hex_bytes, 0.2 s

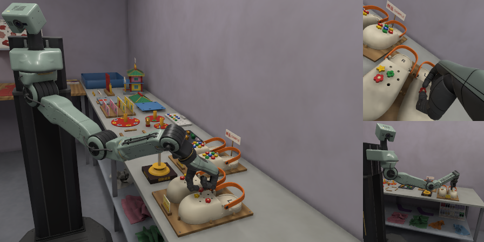R 96 573 884, 0 100 0, 95 0 32, 5, tips 22 38 129, 24 71 131, 8 53 82, -13 50 72. Base. Camera 667, 1 33 95, 100 -4 0

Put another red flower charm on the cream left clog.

7FA805819800800800FFF800800800800800800800800800800800800800800800
